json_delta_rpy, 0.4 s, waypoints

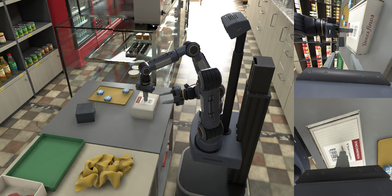R 488 -19 785, 1 0 -100, 99 -14 1, 0. L 358 54 856, 95 7 -30, -30 -1 -95, 50. Base. Camera 89 1261 1661, 25 -80 -54, -96 -27 -3

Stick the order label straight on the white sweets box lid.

{"right": {"position": {"x": -20.6, "y": -0.2, "z": 10.3}, "rotation": {"roll": 0.2, "pitch": 0.6, "yaw": 0.0}}, "left": {"position": {"x": 0.2, "y": 1.9, "z": -0.3}, "rotation": {"roll": 0.1, "pitch": 0.1, "yaw": 0.3}}}
